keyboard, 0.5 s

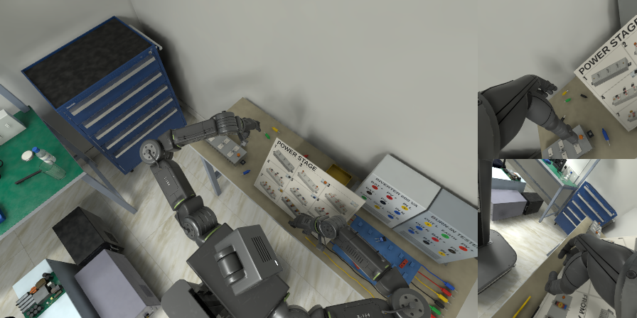R 176 1114 253, -4 100 -5, -86 0 52, 17, tips 14 19 91, 14 60 91, 6 36 62, -8 34 56, -18 33 50. L -12 898 580, 0 100 0, -71 0 -71, 81, tips 13 10 103, 18 -89 104, 3 -90 105, -11 -90 102, -24 -88 86. Base. Camera 1211, -6 88 47, 100 7 0

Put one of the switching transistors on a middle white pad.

L> d1 B 5 -67 1.0
